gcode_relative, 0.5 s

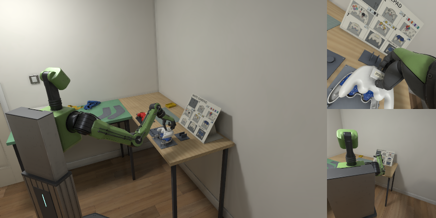R 627 -434 113, 0 1 -100, 65 -76 0, 27, tips 15 24 124, 24 65 126, 6 67 124, -10 43 56. Base. Camera -748 -1008 892, 84 38 -38, 39 -92 -4

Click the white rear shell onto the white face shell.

G91 G1 X-1.4 Y-1.8 Z-0.2 A0.0 B0.0 C0.0 S11.9
M100 (base) -8.5 -0.1 1.7
